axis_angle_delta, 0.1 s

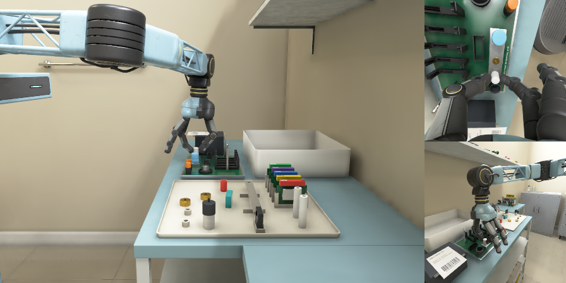R 635 322 59, -6 1 -100, -99 -14 5, 15, tips 0 -20 175, 30 95 176, 0 18 178, -30 95 176. Camera 830 -856 321, -12 97 -20, 99 12 0

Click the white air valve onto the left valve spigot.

position: 0.0 0.0 0.0; rotation: -0.01 0.01 -1.00 0.5; gripper: 1.8; thumb: 0.0 -0.3 0.0; index: 0.0 0.2 -0.1; middle: 0.0 0.2 0.0; ring: 0.0 0.2 -0.1
